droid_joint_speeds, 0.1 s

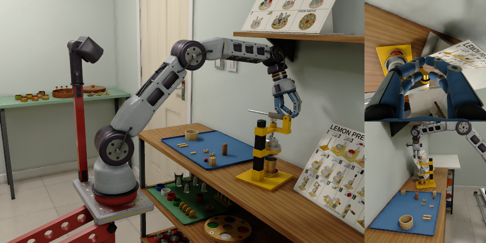R joints 8 37 61 -22 72 71, 997 -183 1100, 14 -38 -92, 26 -88 40, 0, tips 18 -6 146, 18 7 146, -18 14 146, -18 -14 146. Torso joints 346. Base. Camera -99 -1177 1449, 49 83 -26, 87 -50 1

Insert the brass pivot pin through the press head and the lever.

[0.00, 0.00, 0.00, 0.00, 0.00, 0.00, 0.98, 0.000, -0.055, 0.010, 0.000, 0.057, 0.011, 0.000, 0.036, 0.007, 0.000, -0.037, 0.007, 0.000, 0.000, 0.000, 0.00]
